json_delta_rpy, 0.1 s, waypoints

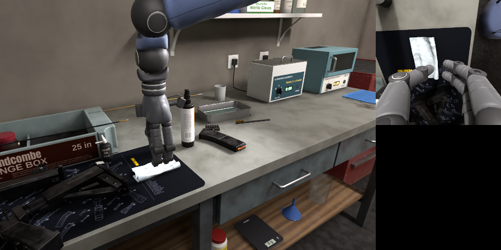R 947 -78 77, 0 1 -100, -86 51 0, 19, tips 0 -22 177, 15 20 178, -15 20 178. Camera 539 365 419, 52 -76 -39, -83 -56 -1

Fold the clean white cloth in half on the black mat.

{"arm": {"position": {"x": 25.1, "y": -19.3, "z": -10.0}, "rotation": {"roll": -3.1, "pitch": -5.3, "yaw": 3.3}, "thumb": {"thumb_x": 0.0, "thumb_y": 0.4, "thumb_z": 0.0}, "index": {"index_x": 0.0, "index_y": 0.1, "index_z": 0.0}, "middle": {"middle_x": 0.0, "middle_y": 0.1, "middle_z": -0.1}}}
